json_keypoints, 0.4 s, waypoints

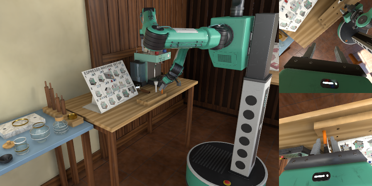R 490 150 71, 57 0 -82, 0 100 1, 33. L 454 362 405, 1 0 -100, -76 -65 -1, 64. Base. Camera -387 1460 628, 60 -72 -35, -77 -64 -2
{"right": {"points": [422.0, 149.5, 169.7, 490.2, 123.3, 70.8, 490.4, 176.8, 71.2]}, "left": {"points": [452.2, 362.1, 525.3, 421.3, 334.5, 405.0, 485.8, 389.0, 405.5]}, "base": [0.0, 0.0, 0.000]}

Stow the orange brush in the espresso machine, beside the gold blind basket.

{"right": {"points": [421.2, 149.1, 169.1, 489.5, 139.4, 70.3, 489.5, 159.9, 70.5]}, "left": {"points": [452.3, 362.1, 525.2, 421.3, 334.5, 405.0, 485.8, 389.0, 405.5]}, "base": [-0.1, 0.0, 0.000]}
